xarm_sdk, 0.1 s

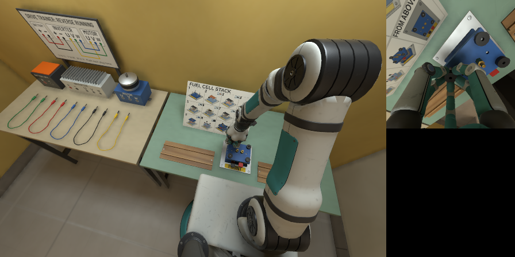R 444 83 116, 0 0 -100, -97 23 0, 20, tips 0 -18 146, 18 -6 146, 11 14 146, -11 14 146, -18 -6 146. Base. Camera 8 204 909, 50 13 -86, 25 -97 0
arm.set_servo_cartesian([443.7, 83.4, 115.8, 179.9, 0.1, -103.4])
arm.set_gripper_position(108)
arm.move_thumb(0.0, -18.3, 145.8)
arm.move_index(17.7, -5.8, 145.9)
arm.move_middle(10.9, 14.2, 145.6)
arm.move_ring(-10.5, 14.3, 145.5)
arm.move_little(-17.9, -6.1, 146.0)
base.move(0.0, 0.0, 0.0)

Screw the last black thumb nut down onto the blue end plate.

arm.set_servo_cartesian([443.9, 83.0, 107.4, 179.9, 0.1, -103.4])
arm.set_gripper_position(27)
arm.move_thumb(0.0, -9.1, 140.8)
arm.move_index(3.6, -3.5, 138.7)
arm.move_middle(1.9, 4.1, 138.5)
arm.move_ring(-2.7, 5.3, 139.5)
arm.move_little(-3.0, -2.8, 138.0)
